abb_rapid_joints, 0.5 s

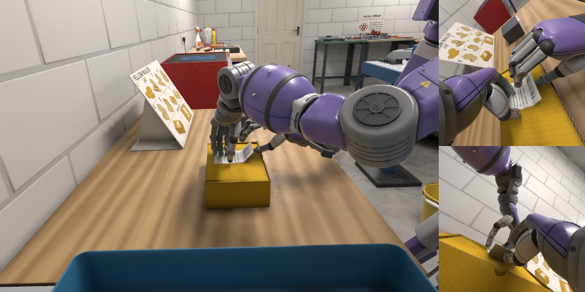R joints 36 13 -50 95 101 34 -82, 545 53 910, 82 27 -50, 50 8 86, 27, tips 15 24 124, 21 66 125, 4 66 126, -13 67 122. L joints 76 25 -51 78 59 -70 -24, 592 89 891, 3 16 -99, -53 84 11, 33, tips 14 -22 124, 21 -70 126, 4 -72 125, -13 -72 122. Torso joints 456. Base. Camera 395 747 1210, 29 -87 -39, -95 -30 -4
T_ROB_R: MoveAbsJ [36.3,12.6,-50.2,94.9,101.1,34.5,-82.1], vmax, fine, tool0;
T_ROB_R: g_MoveTo 27.5;
T_ROB_R: Set_thumb [14.9,23.7,124.5];
T_ROB_R: Set_index [21.3,66.3,125.0];
T_ROB_R: Set_middle [4.5,66.1,125.6];
T_ROB_R: Set_ring [-12.7,66.6,121.6];
T_ROB_L: MoveAbsJ [76.1,25.5,-50.6,77.5,58.9,-70.2,-24.2], vmax, fine, tool0;
T_ROB_L: g_MoveTo 33.4;
T_ROB_L: Set_thumb [14.5,-22.5,124.2];
T_ROB_L: Set_index [21.0,-70.3,125.5];
T_ROB_L: Set_middle [3.8,-71.5,124.9];
T_ROB_L: Set_ring [-12.8,-72.2,121.5];
Set_torso [455.8];
Set_base [0.0,0.0,0.0];

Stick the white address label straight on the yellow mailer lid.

T_ROB_R: MoveAbsJ [34.1,14.1,-50.2,98.3,101.5,35.1,-83.6], vmax, fine, tool0;
T_ROB_R: g_MoveTo 24.3;
T_ROB_R: Set_thumb [16.0,27.1,124.4];
T_ROB_R: Set_index [21.3,65.5,124.9];
T_ROB_R: Set_middle [4.5,66.4,125.2];
T_ROB_R: Set_ring [-12.6,65.9,121.7];
T_ROB_L: MoveAbsJ [75.9,24.9,-51.4,76.5,58.6,-70.3,-24.5], vmax, fine, tool0;
T_ROB_L: g_MoveTo 41.6;
T_ROB_L: Set_thumb [14.6,-22.3,124.2];
T_ROB_L: Set_index [24.0,-86.3,127.5];
T_ROB_L: Set_ring [-12.7,-72.3,121.5];
Set_base [-0.1,0.0,0.0];
